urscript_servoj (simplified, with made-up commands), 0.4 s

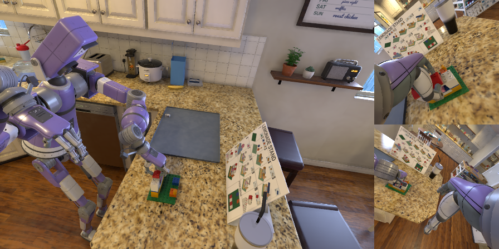R joints 104 71 -29 115 -93 113 -144, 381 -334 388, 0 0 -100, 100 0 0, 96, tips 15 -12 123, 21 106 124, 4 106 125, -13 107 122. L joints 99 -2 -85 72 42 -83 82, 571 -128 101, 3 -3 -100, -99 -11 -3, 16, tips 17 -25 107, 17 -67 108, 6 -45 63, -10 -43 56. Torso joints 484. Base. Camera 782 -641 782, -15 80 -58, 97 24 8
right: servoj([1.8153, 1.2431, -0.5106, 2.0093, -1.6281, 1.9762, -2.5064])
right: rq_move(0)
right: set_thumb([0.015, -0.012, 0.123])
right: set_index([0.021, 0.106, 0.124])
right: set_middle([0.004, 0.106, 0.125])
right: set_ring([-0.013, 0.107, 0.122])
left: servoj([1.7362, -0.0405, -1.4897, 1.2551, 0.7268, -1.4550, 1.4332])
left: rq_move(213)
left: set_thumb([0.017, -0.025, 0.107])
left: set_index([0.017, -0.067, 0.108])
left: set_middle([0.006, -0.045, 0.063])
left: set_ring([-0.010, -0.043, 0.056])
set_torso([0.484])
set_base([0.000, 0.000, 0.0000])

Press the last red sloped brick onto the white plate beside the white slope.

right: servoj([1.8162, 1.2411, -0.5119, 2.0065, -1.6304, 1.9767, -2.5080])
left: servoj([1.7287, -0.0441, -1.4928, 1.2361, 0.7232, -1.4425, 1.4263])
left: rq_move(252)
left: set_thumb([0.018, -0.034, 0.103])
left: set_index([0.019, -0.056, 0.104])
left: set_middle([0.006, -0.045, 0.064])
left: set_ring([-0.010, -0.044, 0.056])
set_base([0.000, 0.000, 0.0003])
